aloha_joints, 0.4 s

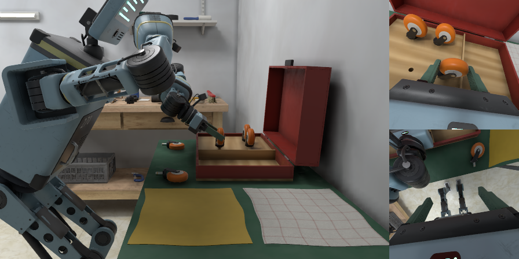R joints 131 25 -59 119 -64 115 -78, 352 -99 1073, 0 0 -100, 0 -100 0, 110. L joints 129 12 -108 107 35 -82 107, 588 -9 894, 83 -3 -55, -3 -100 1, 63. Torso joints 341. Base. Camera 471 -1185 1150, 2 98 -19, 100 -2 0
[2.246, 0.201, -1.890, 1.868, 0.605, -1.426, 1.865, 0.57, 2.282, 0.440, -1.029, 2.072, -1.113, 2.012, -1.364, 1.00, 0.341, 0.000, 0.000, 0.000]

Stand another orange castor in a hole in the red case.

[2.227, 0.199, -1.900, 1.864, 0.583, -1.425, 1.874, 0.47, 2.282, 0.440, -1.029, 2.073, -1.113, 2.011, -1.364, 1.00, 0.341, 0.000, 0.000, 0.000]
